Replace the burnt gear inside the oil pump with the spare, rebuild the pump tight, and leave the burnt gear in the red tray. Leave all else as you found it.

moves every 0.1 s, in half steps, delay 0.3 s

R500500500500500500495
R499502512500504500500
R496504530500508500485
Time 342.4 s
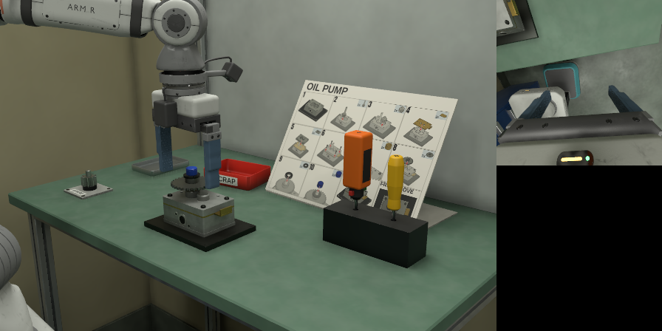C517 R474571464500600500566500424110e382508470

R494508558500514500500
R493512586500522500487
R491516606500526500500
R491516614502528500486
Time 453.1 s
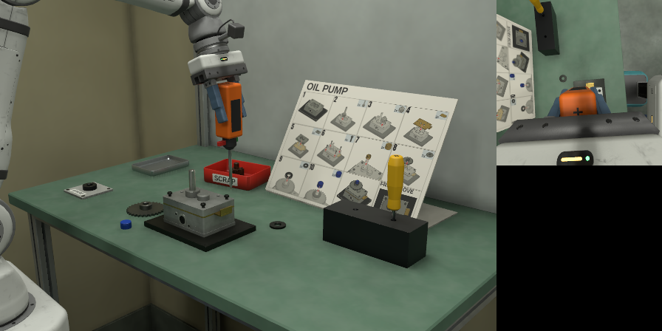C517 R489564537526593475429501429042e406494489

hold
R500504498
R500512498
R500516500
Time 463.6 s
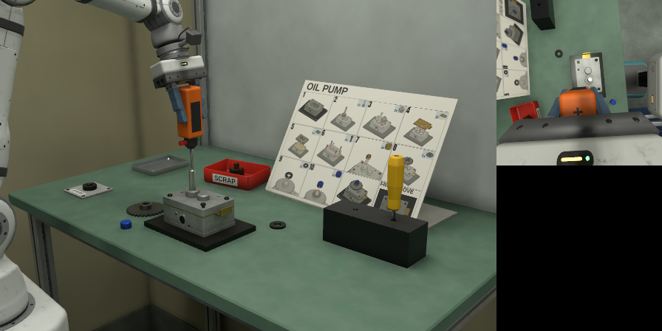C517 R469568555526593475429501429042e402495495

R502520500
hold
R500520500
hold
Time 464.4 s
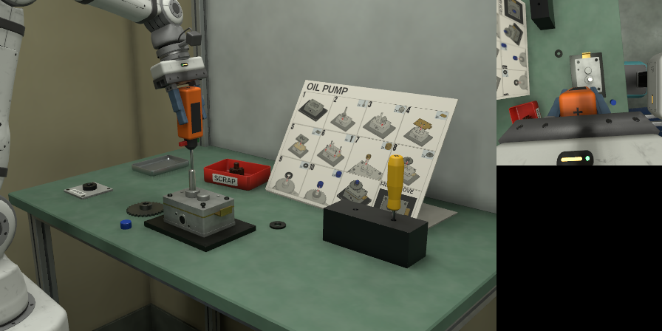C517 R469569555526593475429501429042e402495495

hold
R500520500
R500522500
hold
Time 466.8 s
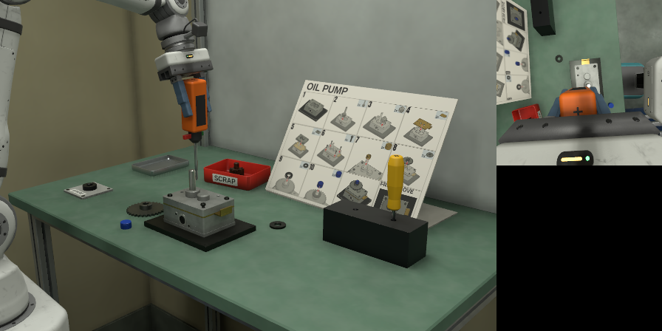C517 R473563549525594475429501429041e402494492

R497500420
R499512452
R500522474
R499524492
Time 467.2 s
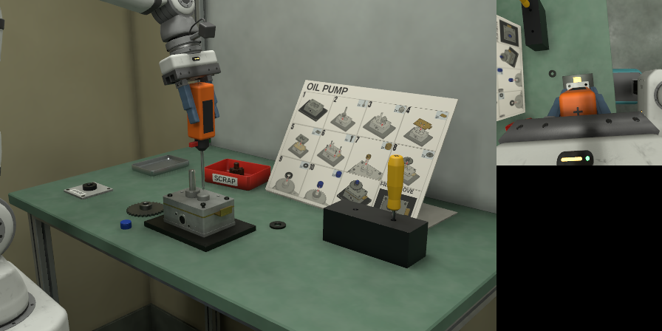C517 R477563530526593475429501429042e397491482

R498520498
R498514500
R500518500
R500522500
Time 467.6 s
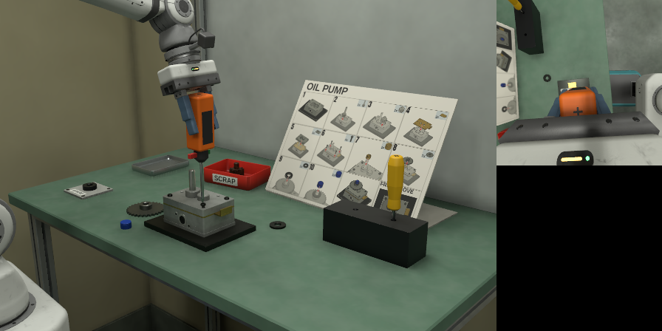C517 R477568525526593475429500429042e395491479

R500524502
hold
R500526502
hold
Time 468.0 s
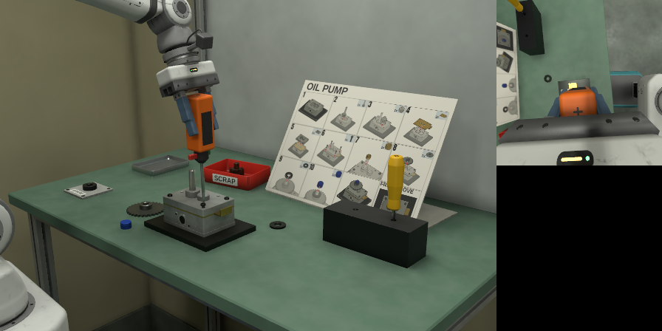C517 R477568525528593474429501429042e395491479

hold
hold
R500526500
hold
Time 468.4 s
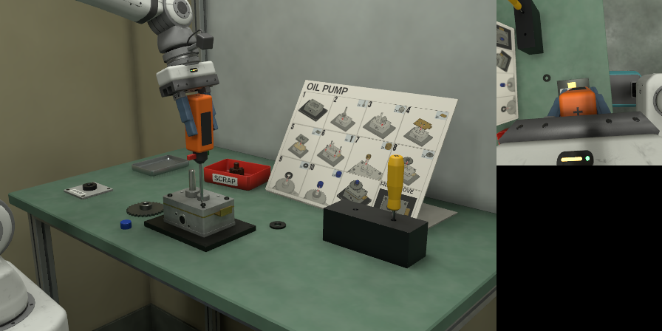C517 R477568525526593475429501429042e395491479

R502526504
hold
R500526500
hold
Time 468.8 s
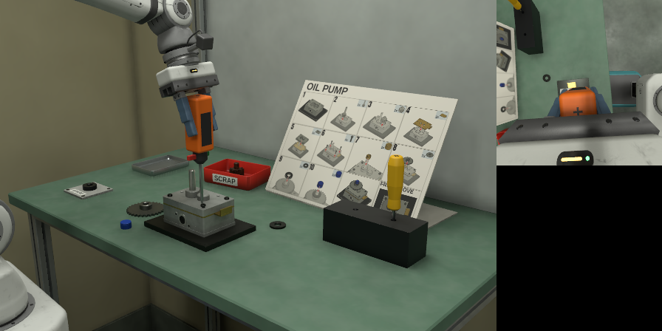C517 R477568525526593475429501429042e395491479

R502526504
hold
R500526500
hold
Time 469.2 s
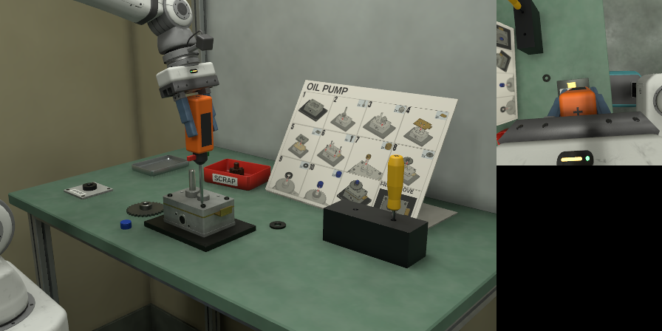C517 R477568525527593475429501429042e395491479

hold
R504526500
R500526500
hold
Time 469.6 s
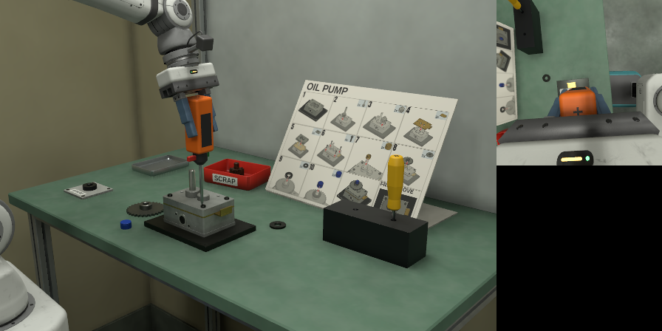C517 R477569525526593475429501429042e395491479

R502526504
hold
hold
hold
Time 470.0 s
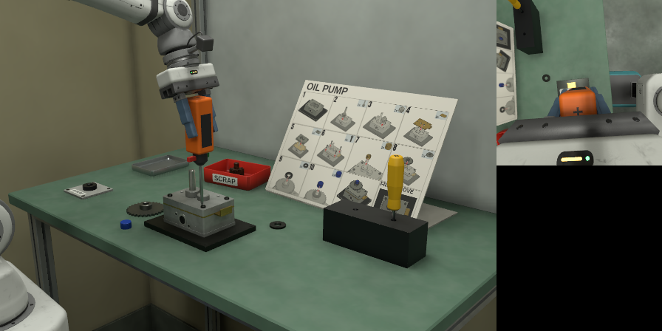C517 R477569525526593475429501429042e395491479

hold
hold
hold
hold
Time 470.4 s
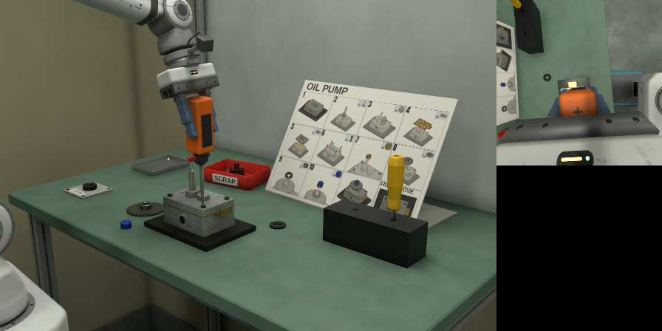C517 R477569525526593476429502429042e395491479

hold
hold
hold
hold
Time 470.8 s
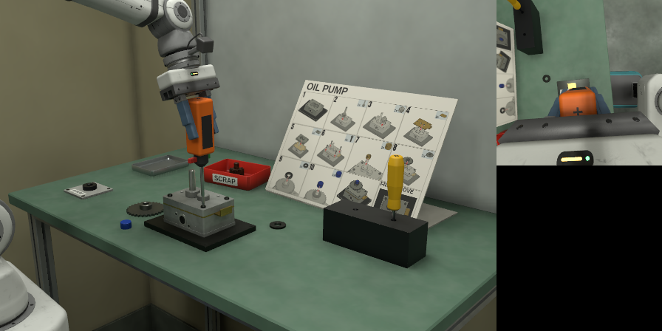C517 R477570525526593474429500429042e395491479

hold
hold
hold
hold
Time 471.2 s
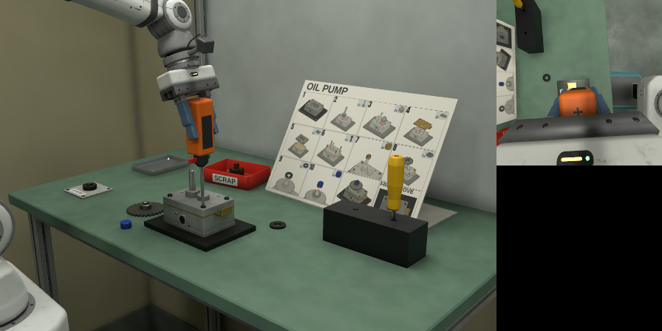C517 R477570525527593475431500428042e395491479

hold
R500502502
R500486502
R504472500
R510462499
R532460498
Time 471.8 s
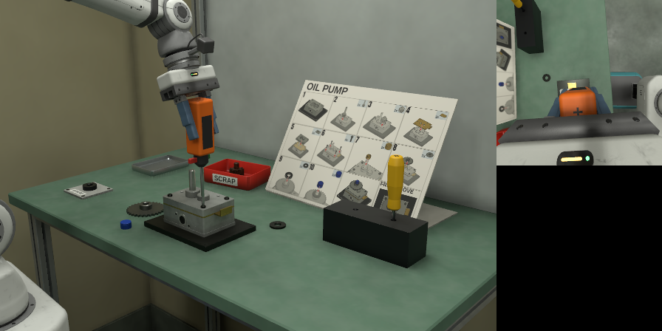C517 R477570525527593474431500428042e395491479

R556460496
R581482493
R601504494
R609502493
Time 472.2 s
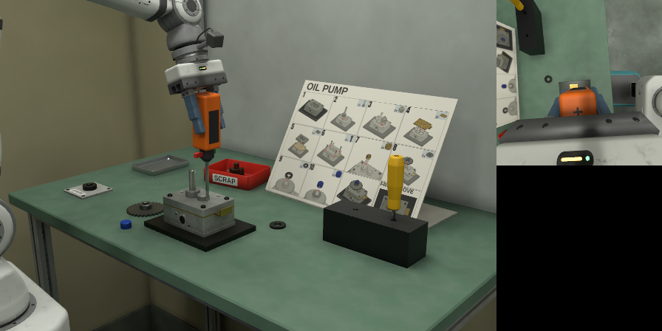C517 R483564524525594475429500429042e398491481

R607500491500498498500
R609500491
R611500491
R611500491
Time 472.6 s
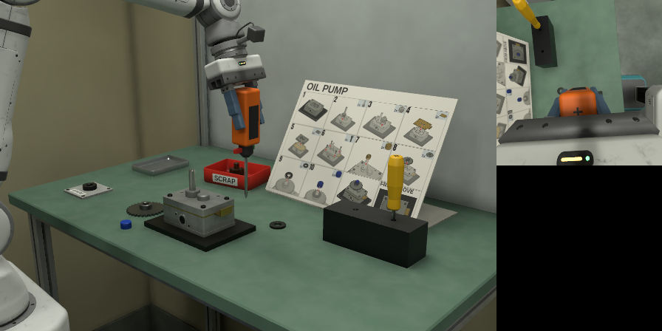C517 R502565523525593475429500429042e409494486

R609500491
R609500491498498498500
R607500491
R599500490
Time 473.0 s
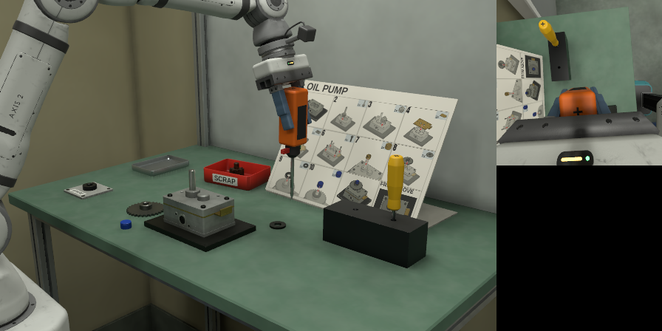C517 R525565521525593475430500429042e425501492

R587502491
R560508496
R534512498
R510508499
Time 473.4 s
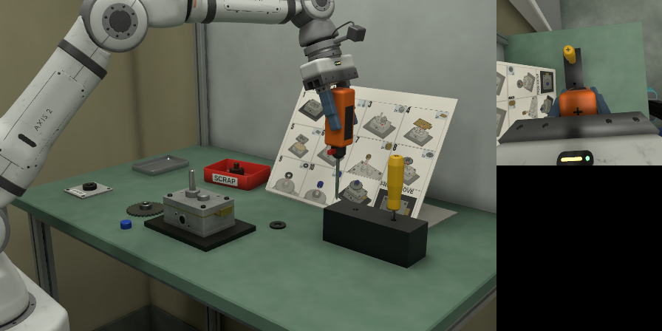C517 R546565519526593474430500428042e443513497

hold
R498498500
hold
R500500500
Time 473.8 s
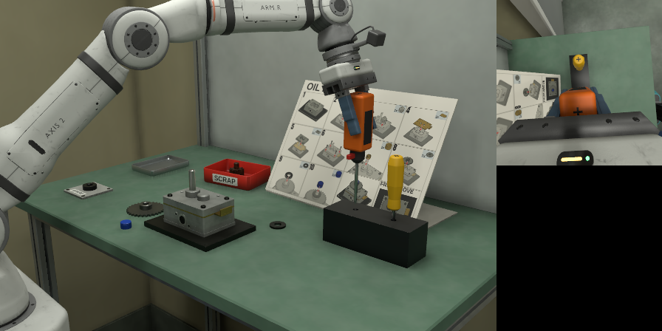C517 R552568519526593474430500428042e451520498

R498508500
R498516500
R500520500
R500522500
R498530500
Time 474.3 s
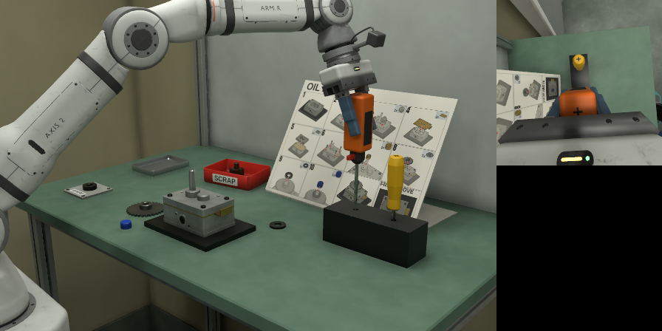C517 R552568519526593474430500428042e451520498

R498534500
R498536500
R500536500
R498536502
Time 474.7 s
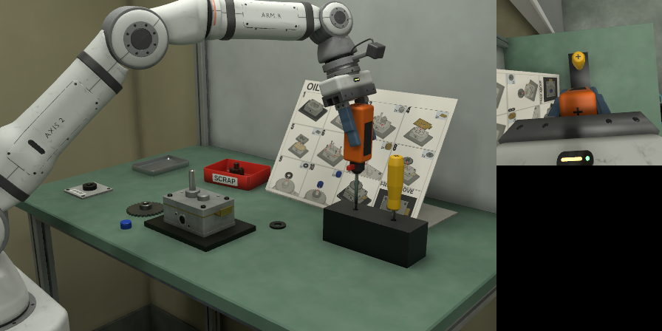C517 R553574519526593474430500428042e451520498

R498534500
R498526500
R498518500
R500508500
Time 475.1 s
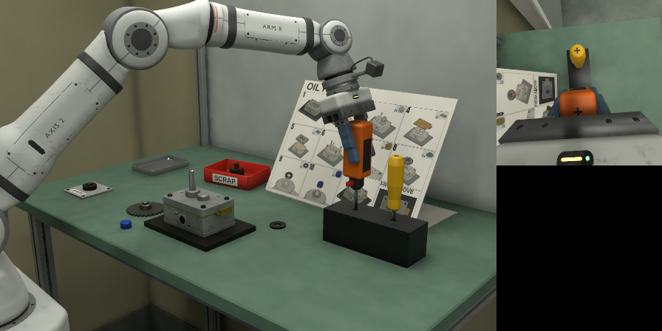C517 R553582519526593474430500428042e451520498

hold
hold
R498502500500500500532
hold
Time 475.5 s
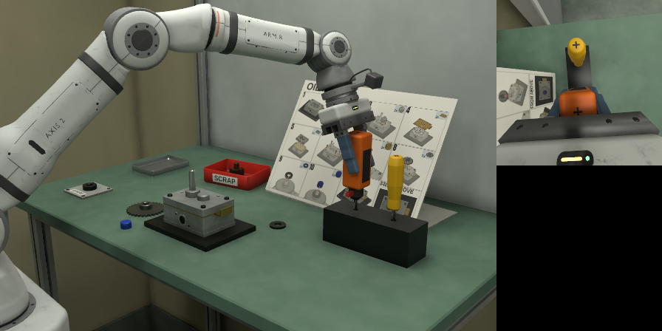C517 R553586519527593474430500428042e452521498

hold
hold
R500500500
hold
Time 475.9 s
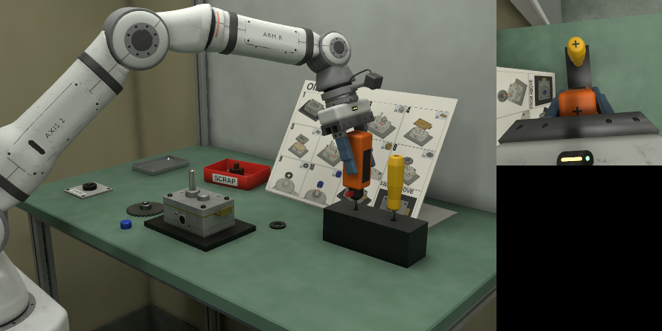C517 R552587519527593474430500428054e451521498

hold
hold
R498500502498500498500
R492502507494500494500
R483504515487500487500
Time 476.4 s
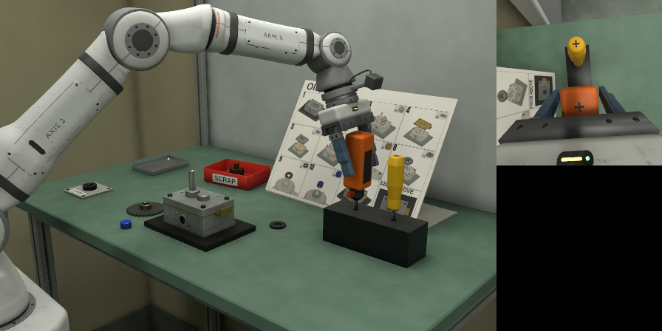C517 R552587519527593474430500428074e452521499

R477508523479500481500
R474512524476500474500
R479516521476500474500
R492524507476500474500
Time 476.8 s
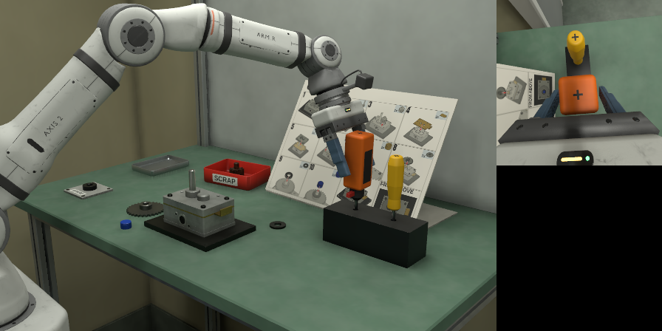C517 R550588521532589468430500428074e449519500

R513538489478500475500
R523544481479500479500
R525536484483500483500
R522522497489500489500
